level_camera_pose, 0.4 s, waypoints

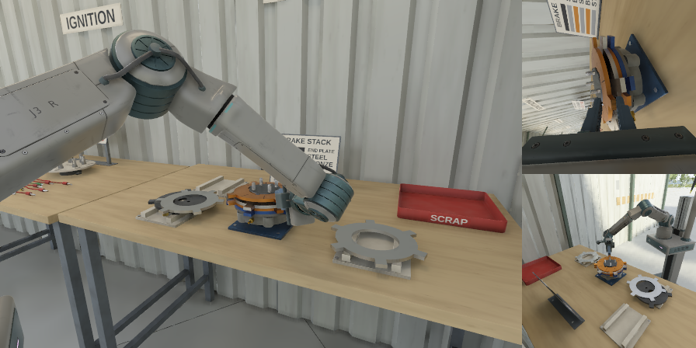R 45 257 699, -32 33 89, 11 94 -31, 22. Base. Camera 370, 0 27 96, 100 2 0
R511564425468533589511594469022 B500500500

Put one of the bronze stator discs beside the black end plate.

R510563427466513593504599488018
